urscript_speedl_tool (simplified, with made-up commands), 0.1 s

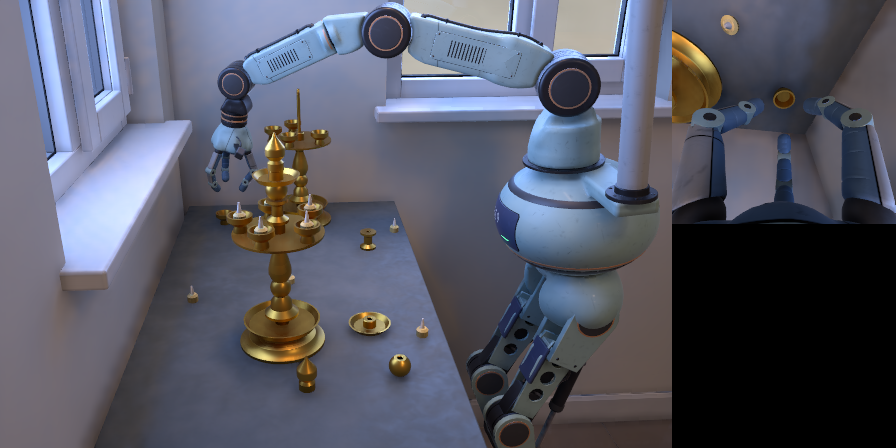R -258 533 1513, -16 98 9, -97 -17 18, 52, tips 0 -34 147, 30 17 147, -29 17 147. Base. Camera 648, 0 39 92, 100 1 0

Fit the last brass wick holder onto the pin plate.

speedl(in_tool([-0.040, 0.019, 0.126, -0.08, -0.03, 0.05]), a=5)
rq_move(161)
set_thumb([0.000, 0.000, 0.000])
set_index([0.000, 0.000, 0.000])
set_middle([0.000, 0.000, 0.000])
set_base([0.000, 0.000, 0.00])
